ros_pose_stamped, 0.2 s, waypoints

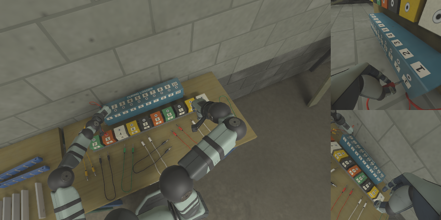R 390 -382 1233, 0 0 -100, 100 0 0, 15, tips 13 20 104, 12 59 106, 5 36 62, -8 34 55. L 752 47 972, 72 24 -65, -33 94 -2, 3, tips 13 -28 105, 13 -50 106, 6 -38 54, -8 -36 48. Base. Camera 120 -172 1915, 45 -12 -89, -38 -92 -6
right_pose: {position: {x: 0.3905, y: -0.3823, z: 1.2335}, orientation: {x: -0.707, y: -0.707, z: 0.000, w: 0.001}}
right_gripper: {position: 0.0154}
right_thumb: {thumb_x: 0.0126, thumb_y: 0.0197, thumb_z: 0.1042}
right_index: {index_x: 0.0124, index_y: 0.0590, index_z: 0.1057}
right_middle: {middle_x: 0.0052, middle_y: 0.0365, middle_z: 0.0621}
right_ring: {ring_x: -0.0084, ring_y: 0.0339, ring_z: 0.0554}
left_pose: {position: {x: 0.7524, y: 0.0467, z: 0.9719}, orientation: {x: -0.158, y: 0.894, z: 0.061, w: 0.415}}
left_gripper: {position: 0.0030}
left_thumb: {thumb_x: 0.0127, thumb_y: -0.0281, thumb_z: 0.1053}
left_index: {index_x: 0.0130, index_y: -0.0497, index_z: 0.1064}
left_middle: {middle_x: 0.0056, middle_y: -0.0376, middle_z: 0.0539}
left_ring: {ring_x: -0.0083, ring_y: -0.0357, ring_z: 0.0481}
base: {forward: 0.0000, left: 0.0000, turn_left: 0.000}

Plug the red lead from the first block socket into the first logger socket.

right_pose: {position: {x: 0.3906, y: -0.3824, z: 1.2334}, orientation: {x: -0.707, y: -0.707, z: 0.000, w: 0.001}}
right_gripper: {position: 0.0153}
right_thumb: {thumb_x: 0.0120, thumb_y: 0.0200, thumb_z: 0.1050}
right_index: {index_x: 0.0122, index_y: 0.0592, index_z: 0.1057}
right_middle: {middle_x: 0.0051, middle_y: 0.0365, middle_z: 0.0623}
right_ring: {ring_x: -0.0084, ring_y: 0.0339, ring_z: 0.0555}
left_pose: {position: {x: 0.7552, y: 0.0443, z: 0.9664}, orientation: {x: -0.154, y: 0.906, z: 0.070, w: 0.387}}
left_gripper: {position: 0.0000}
left_thumb: {thumb_x: 0.0139, thumb_y: -0.0382, thumb_z: 0.1023}
left_index: {index_x: 0.0143, index_y: -0.0391, index_z: 0.1032}
left_middle: {middle_x: 0.0056, middle_y: -0.0376, middle_z: 0.0540}
left_ring: {ring_x: -0.0082, ring_y: -0.0357, ring_z: 0.0481}
